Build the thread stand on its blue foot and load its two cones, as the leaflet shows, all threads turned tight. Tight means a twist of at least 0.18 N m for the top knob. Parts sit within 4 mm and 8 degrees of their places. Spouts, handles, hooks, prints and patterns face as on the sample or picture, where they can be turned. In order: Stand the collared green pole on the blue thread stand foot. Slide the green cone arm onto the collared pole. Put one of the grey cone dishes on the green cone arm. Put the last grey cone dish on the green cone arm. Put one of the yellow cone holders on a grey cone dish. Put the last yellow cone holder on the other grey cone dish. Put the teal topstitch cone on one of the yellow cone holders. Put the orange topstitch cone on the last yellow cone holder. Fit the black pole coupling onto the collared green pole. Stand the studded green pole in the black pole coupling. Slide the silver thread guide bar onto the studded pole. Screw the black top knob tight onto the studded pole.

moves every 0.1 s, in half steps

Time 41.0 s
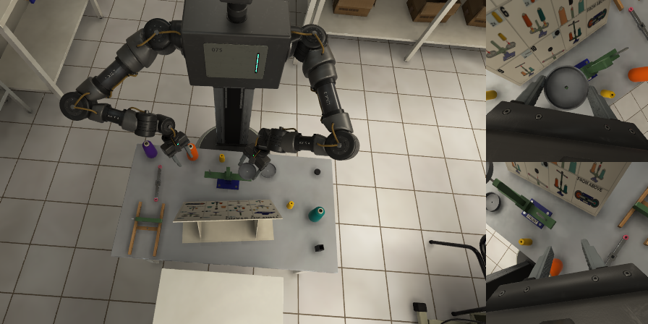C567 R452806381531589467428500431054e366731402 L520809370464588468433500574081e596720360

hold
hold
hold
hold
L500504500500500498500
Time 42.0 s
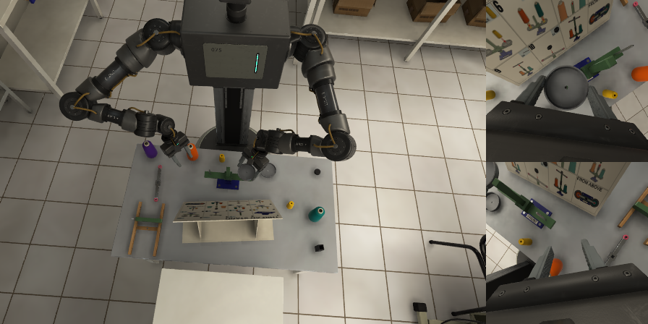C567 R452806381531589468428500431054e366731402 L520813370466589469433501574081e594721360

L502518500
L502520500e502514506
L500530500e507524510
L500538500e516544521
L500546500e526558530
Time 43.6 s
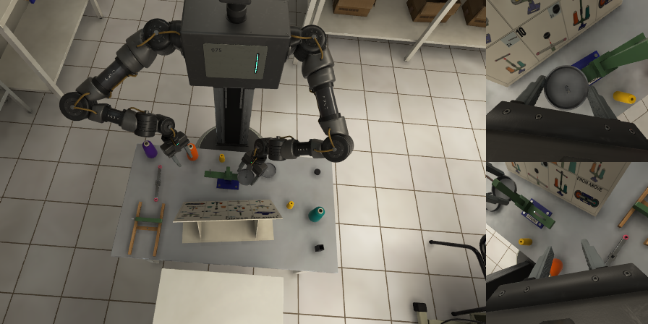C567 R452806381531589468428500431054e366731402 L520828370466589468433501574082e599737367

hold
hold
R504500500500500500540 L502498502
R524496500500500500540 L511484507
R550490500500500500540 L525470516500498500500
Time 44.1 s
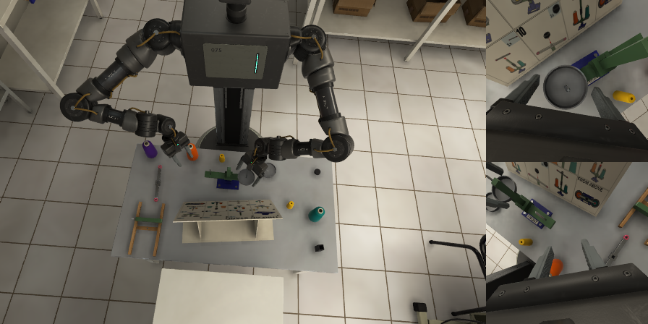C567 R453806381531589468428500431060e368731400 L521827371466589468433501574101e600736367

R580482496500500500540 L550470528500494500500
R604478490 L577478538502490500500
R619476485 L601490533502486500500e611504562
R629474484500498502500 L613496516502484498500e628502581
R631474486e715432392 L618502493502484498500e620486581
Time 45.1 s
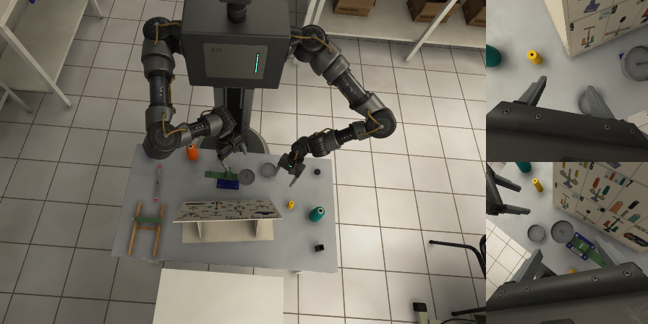C567 R512796377531589468428500430100e451711358 L565825363476590464417500556069e637726388

R630512522500498500500 L555520408502484500500
R623530531e609542536 L540522415502488500500
R605556540e587570542 L525522432502490498500
R588580544e562600550 L514518449
R565602537e520636555 L506514473500496498500
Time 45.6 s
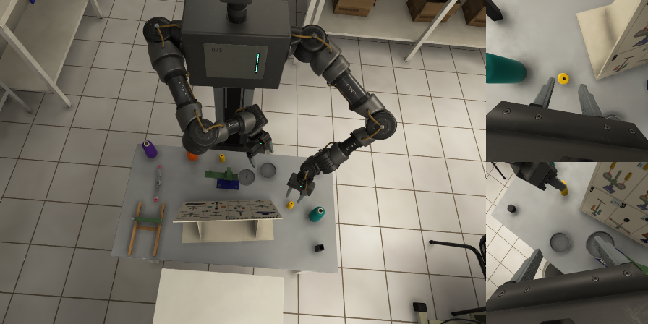C567 R541806384531589468429500430100e477722367 L575830344480591463412500547047e635724384

R546620531e485658561 L503510488
R527620518500498500500e462644559 L500506498
R517610509e460614553
R508588499e465578541
R504566498e480546526
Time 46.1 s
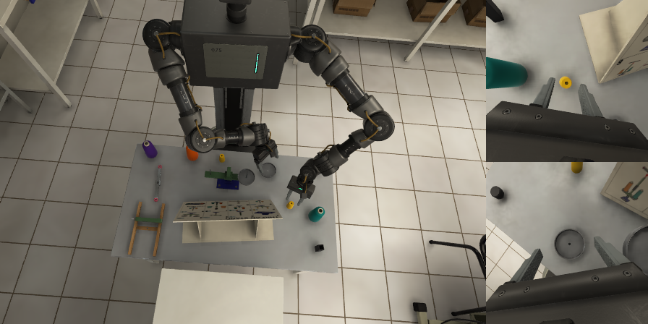C567 R550833389531590469430500429100e473752381 L575831343481591463411500547047e634725384

R500542496e487524515
R498524498e489516509 L500500500
Re490510505
hold
hold
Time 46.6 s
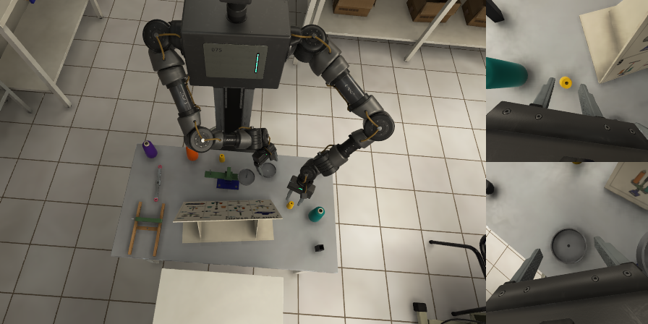C567 R550838388532590469430500429100e471756383 L575831342481591463411500547047e634725384

hold
hold
R500512500
R502524498e497514512
R502532496502500500500e495522518
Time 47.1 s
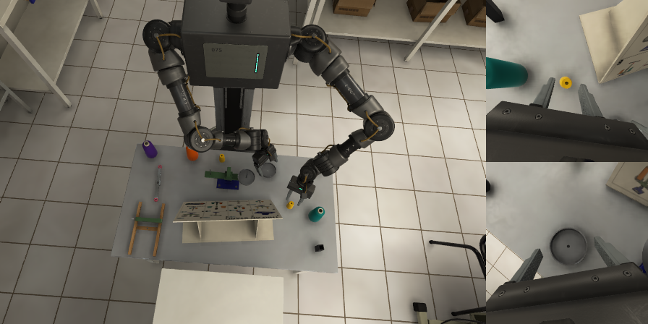C567 R550842388532590469430500429100e471757384 L575831342481591463411500547047e634725384

R502534496e497520516
R502530498
R504522498500500500500
R502512498
R500506500
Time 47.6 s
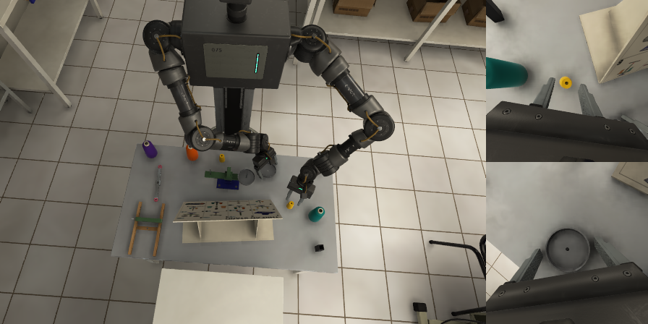C567 R551847387531590469430500429100e471760387 L575831342481591463411500547047e634725384

hold
hold
hold
R500500500500500500476
hold
hold
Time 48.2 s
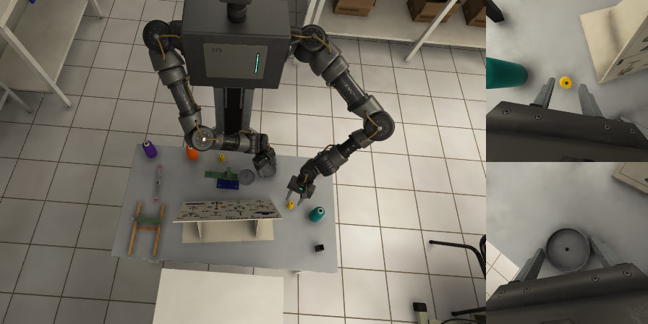C567 R551848387531590469430500429083e471760387 L575831342481591463411500547047e634725384

hold
hold
hold
R500488500
R500466500
R498436496500498500500
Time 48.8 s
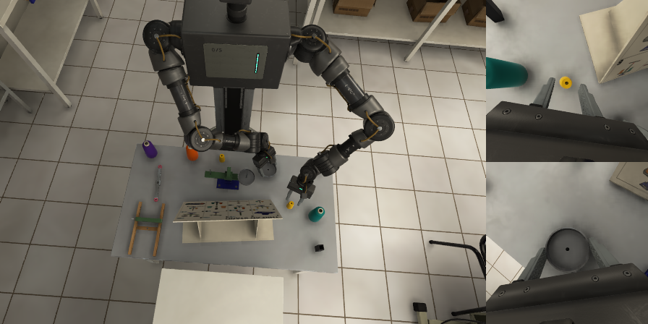C567 R551843387532590470430501429081e470760386 L575831342481591463411500547047e634725384

R497412492
R495394484500496500500
R494380476
R489376467500496502500
R485376459500496502500e510422447
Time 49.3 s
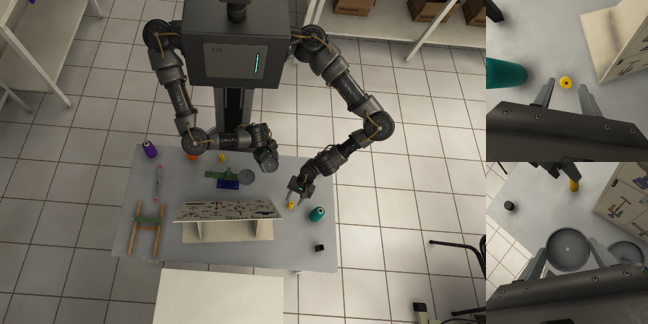C567 R549815382533590471432501427081e468753379 L575831342481591463411500547047e634725384

R478382451500496500500e508376425
R472384444500496500500e498340416
R465390440500496502500e484330425
R457394437500494502500e467326438
R447402436500494502500e444358454
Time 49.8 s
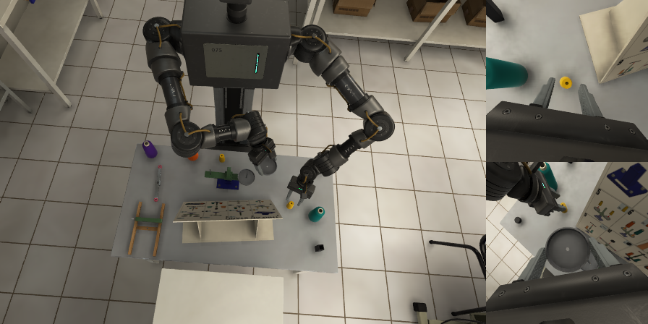C567 R541788367534590471435500424081e466717361 L575831342481591463411500547047e634725384

R435408435e423396468
R423422438502496500500
R407436441502494500500
R393458458500494500500
R380480479500494500500
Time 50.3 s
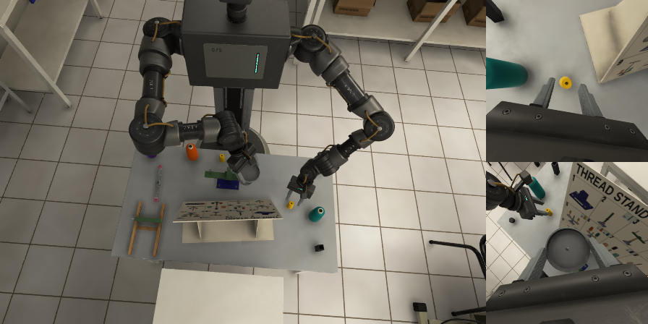C567 R519772354535590473439500421081e440699356 L575831342481591463411500547047e634725384

R378508503
R382530525500496500500
R393550542500496500500
R404564553500494500500
R416578558
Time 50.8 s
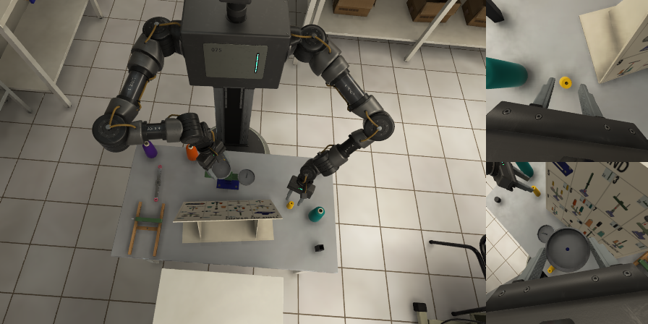C567 R491782362537590474442500418081e411708361 L575831342481591463411500547047e634725384

R428588560500496502500
R442594555500496502500
R457594543500496500500
R472584530
R485568517500498500500
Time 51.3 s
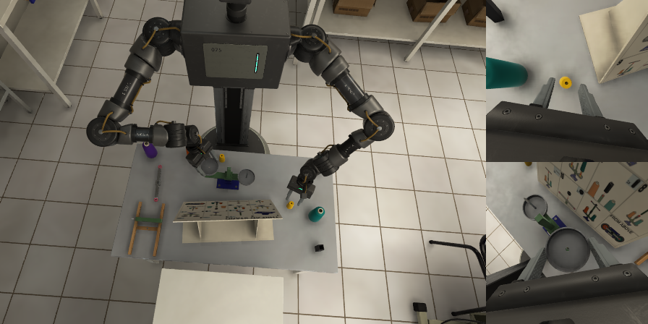C567 R480804373537590476444500417081e394730375 L575831342481591463411500547047e634725384

R495546508
R498526502
R500510500
R500504500
hold
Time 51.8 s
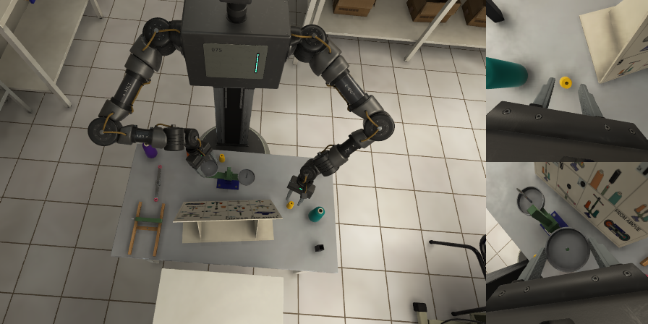C567 R479810374537590476445500417081e392736379 L575831342481591463411500547047e634725384

hold
hold
R504502500 L500514498
R508504499 L498528496
R508508499 L496540496
R504508500498498502500 L496540494
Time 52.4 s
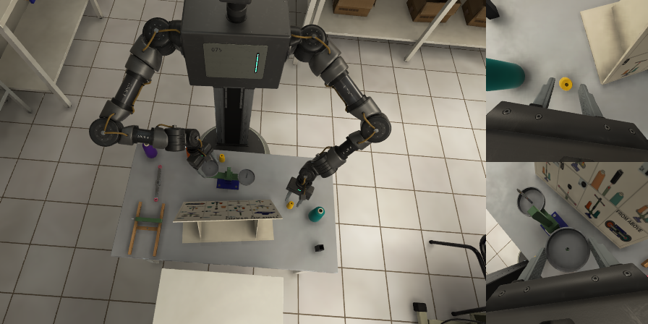C567 R480810374537590476445500417081e393737379 L575836342481591463412500547047e632728383

R500510500 L498536496
R500514500500500500500 L498526496500500502500
R500518500 L500516500
R498522502 L498508500
R498528502
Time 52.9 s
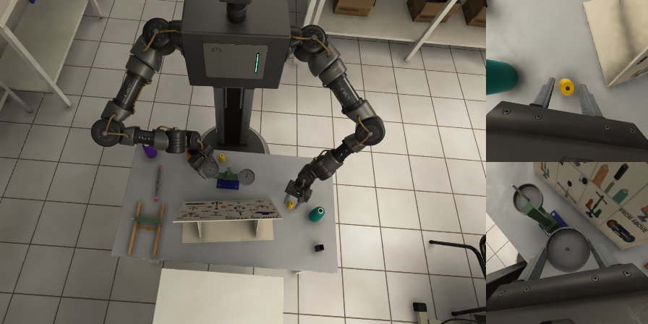C567 R480814374536590476445500416081e393740381 L574842341480591463412499547047e629733383

R498538500 L500500500
R500544500
R500548500
R498538502
R498526502
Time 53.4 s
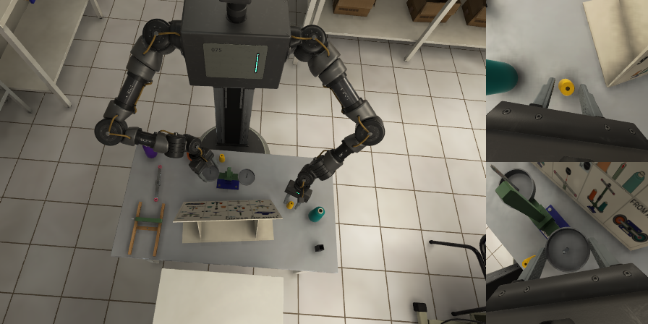C567 R480825374536590476445500416081e392747386 L574842341480591463412499547047e629733383

R500516502
R500510500
hold
hold
hold
R500500500500500500520 L500500500500500500473
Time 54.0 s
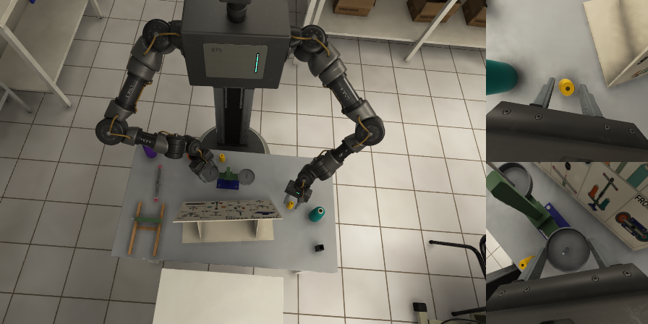C567 R480827374536590476445500416081e391748388 L574842341480591463412499547047e629733383

hold
hold
hold
hold
hold
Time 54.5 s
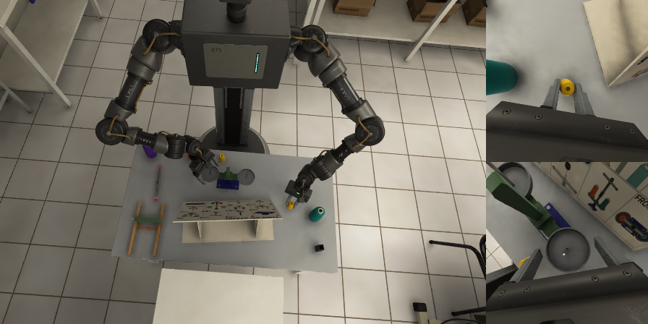C567 R480827374536590476445500416101e391748388 L574842341480591463412499547026e629733383

R496490502 L498486502500502500500
R491472509 L494464502500506500500
R482456521500498500500 L482436507500512500504
R473448544502496502500 L465416519500518500500
R475458568502496504500 L442406530500526500500e507446483
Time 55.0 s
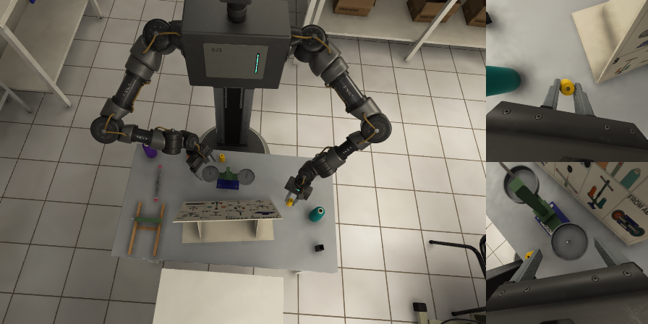C567 R477820378536590477446500416101e388744387 L571831343477591465415499553026e632726383

R487476591502496504500 L423406542500530502500e494446474
R513500595502494504500 L408414551500534502500
R541524587504492504500 L398426556500534502500
R561542568504494506460e590554475 L390436558502534502500
R566550545504496506460 L386446561502534500500
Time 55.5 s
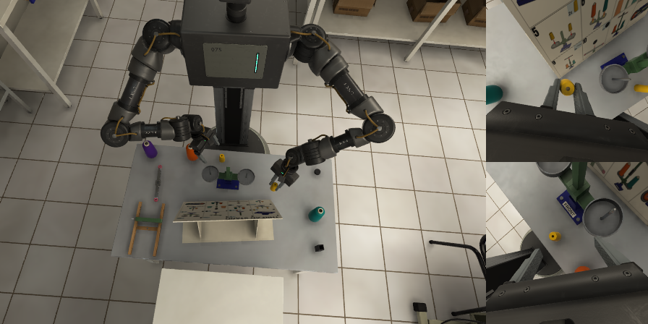C567 R482821399534592481450500413095e398751386 L548811356467590472433499574026e626716374

R556550526502496504460 L388456559500532500500
R537546513502496502465 L394466558500528502500e408486445
R520534504 L410480551500522502500e414494456
R508520501 L429492539500516500500
R504510500 L454502526500510500500
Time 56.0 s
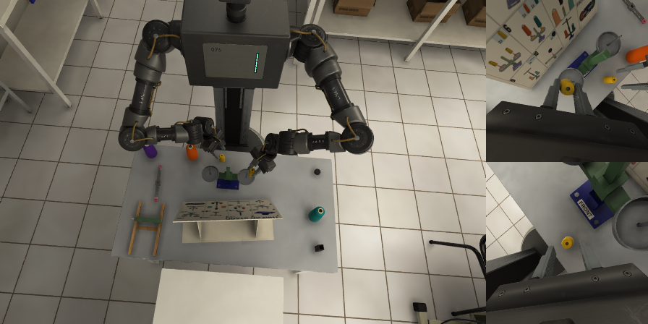C567 R490831403533593483452500412046e407759387 L524804369462590480451499587026e605714362

L479506512502506502500
L494508504
hold
hold
hold
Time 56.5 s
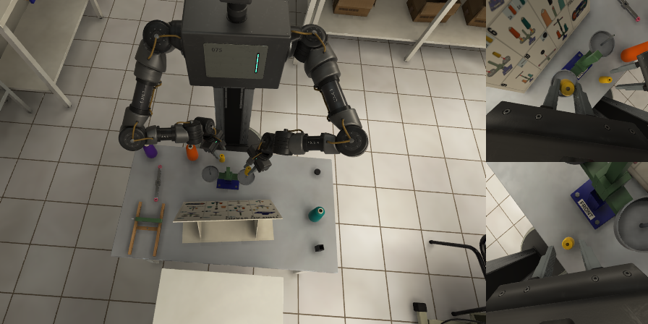C567 R491831403533593483452500412046e406760388 L521805370461590482454498589026e603716361

hold
hold
hold
R502514500 L496502502498500496500
R504528498 L494506504498502494500
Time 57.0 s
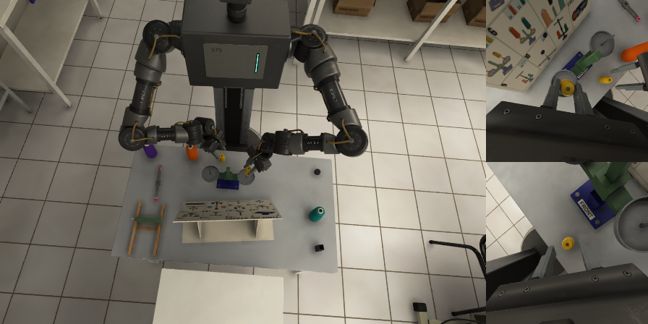C567 R491832402533593483452500412046e406760389 L521805370461590481453498588026e602715361

R504540498 L494508504498502494500
R504540496 L496508502500500496500
R506534498498500502500 L498510500
R506526498 L502514500
R504516502 L502516500
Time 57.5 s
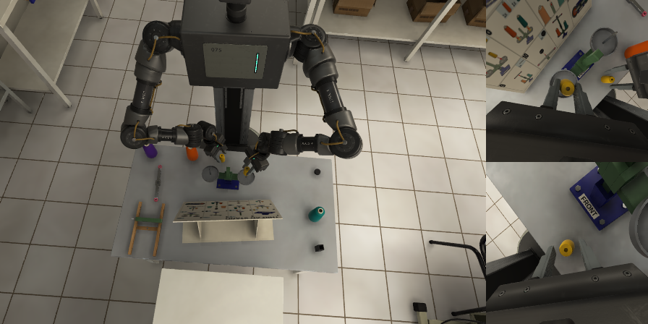C567 R492841402532593482452499412046e406764393 L520807371464591481454500589026e598717360

R500508500 L502520500
R500502500 L500528500
L500538500
L500544500
L500542500
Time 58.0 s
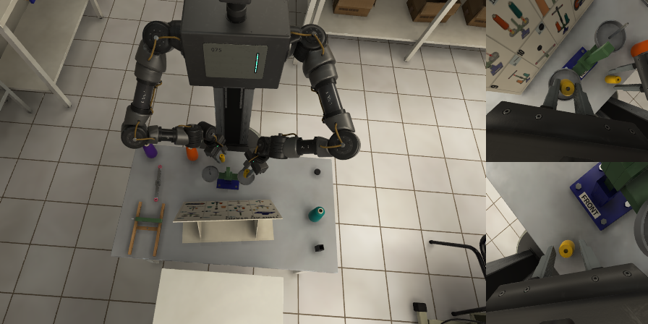C567 R492842402532593482452499412046e406764393 L520815371464591481454500589026e599724362

L500534500
L500524500
L500514500
L500510502
hold
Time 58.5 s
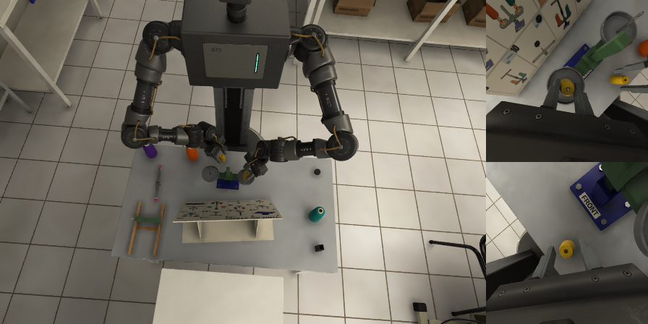C567 R492842402532593482452499412046e406764393 L520821371464591481454500589026e600729364

hold
L500500500
hold
hold
R500500500500500500474 L500500500500500500520
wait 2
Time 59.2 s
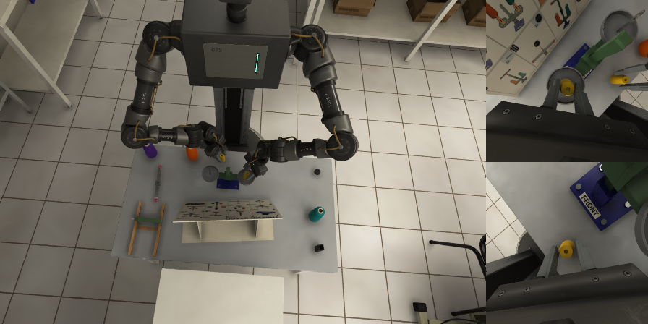C567 R492842402532593482452499412027e406764393 L520821371464591481454500589029e600729364

hold
hold
hold
R500488500 L504488504
R500468500500498500500 L513468507
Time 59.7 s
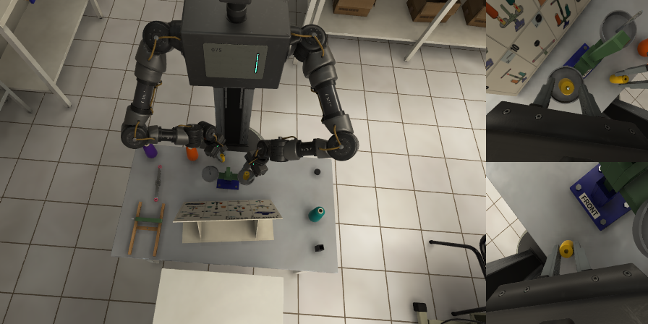C567 R492841402532593482452499412025e406764393 L521820371464591481454500589046e600729364

R504442498500496500500 L539456509498496500500e532462500
R508420493502496500500e534462443 L573460509498486500500
R513400485502494500500e558440417 L604470500498476500500
R518390475500492500500e579416400 L626478491500472500500
R519390464498492502500e588388391 L633488482500468500500
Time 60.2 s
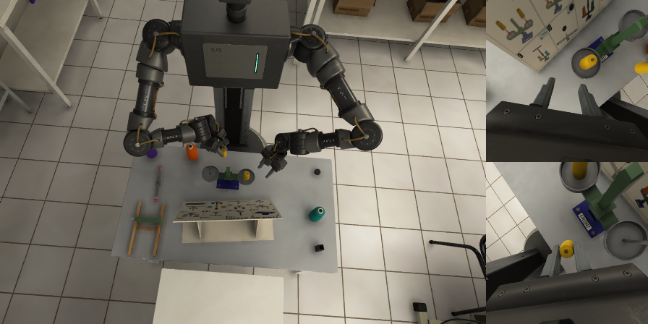C567 R495818398535592484457500410025e415753378 L543812371468591475440501580046e619720370

R519392454500492502500e584348393 L632492472500466502500
R514396443500492502500e552340414 L627492458498464502528
R507404431500490502500e508364447 L625494449498464500500
R484424425500490500500e450406482 L620496439498462500500
R450456422500492500500e396448510 L613498431498462500500
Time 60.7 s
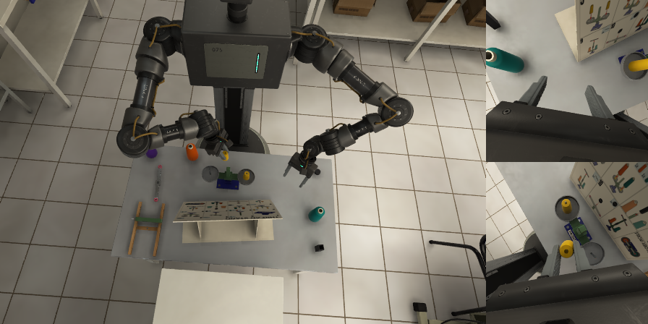C567 R495795382534593486464499407025e422720360 L575811359476590465418501557074e644713391

R427492431500494500500 L610502420498462500500
R418524454500494498500 L602502412498464500500
R432542477500494498500 L592506411498468500500
R453546491500496500500 L582508412498472500500
R478538498 L562512423500478500500
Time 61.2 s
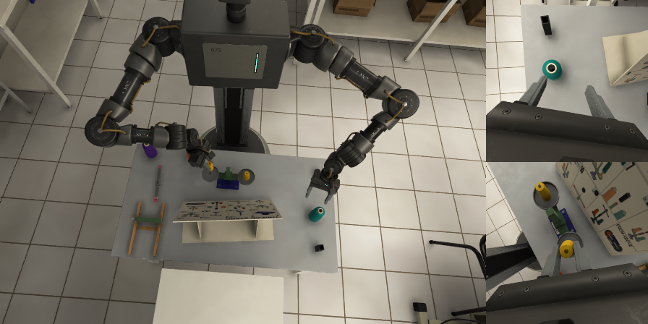C567 R480802374535593488468500405025e396723371 L598812337486590458405501532074e649710397

R492524501 L546514438500484500500
R498512500 L527512458500488500500
R500504502500498500500 L512510477
L503506492
hold
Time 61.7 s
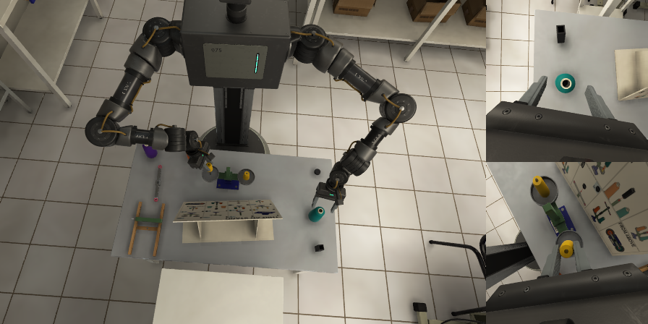C567 R479804374535593488469500405025e395726372 L603814330489590458403500526074e646712393

R500498500
hold
hold
hold
R500504500 L498520498
R500508500500500502500 L498542494e485518485
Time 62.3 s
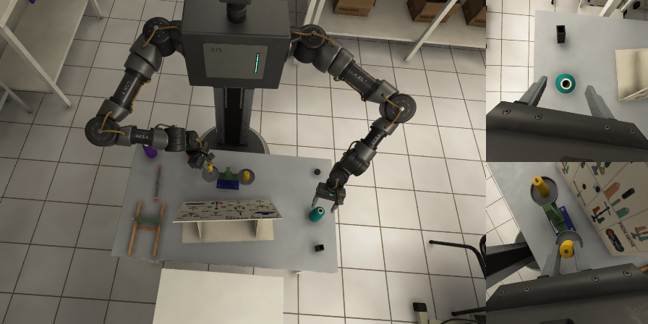C567 R479804374535593488469500405025e395726372 L603816329489590458403501526074e646712393

R502510500500502504500 L497560492500498500500
R502510500 L499562488
R500512500 L497556492
R500514502 L498540494
R498516502 L498522498
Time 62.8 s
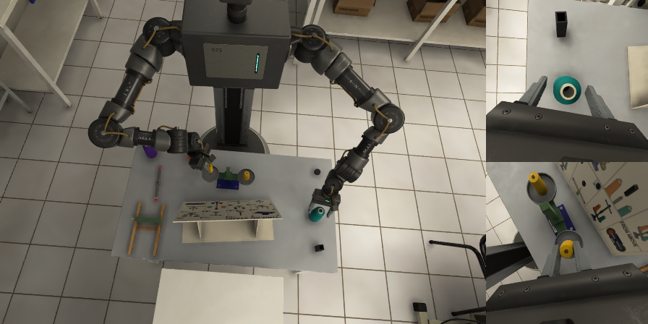C567 R480807374534593488468499405025e397728372 L603829327489590458403500525074e640721389

R498520502 L498510498
R500528500 L500504500
R500536500
R500542500
R500542500
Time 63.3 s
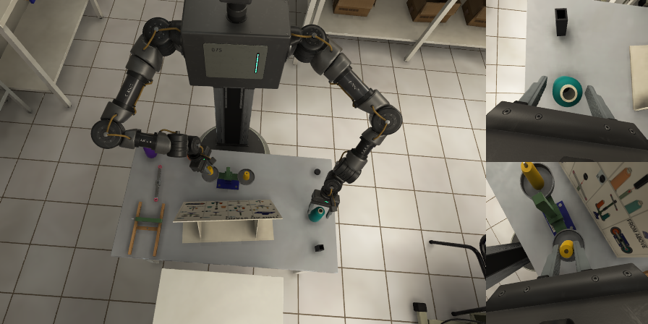C567 R480814374534593488468500405025e396734375 L603831327490590457403500525074e639722388

R500534500
R498524502
R500514500
R500510500
hold
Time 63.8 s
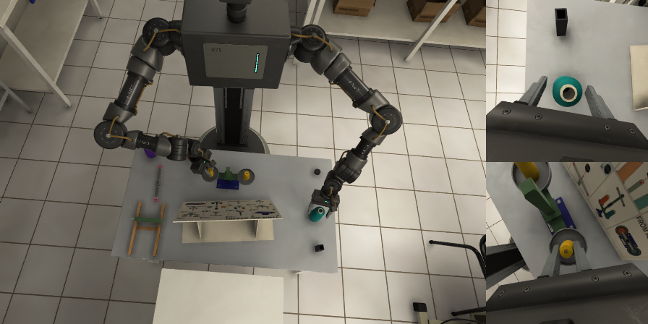C567 R480821374534593488468500405025e396738377 L603831327490590457403500525074e639722388

hold
hold
R500500500500500500521 L500500500500500502469
hold
hold
hold
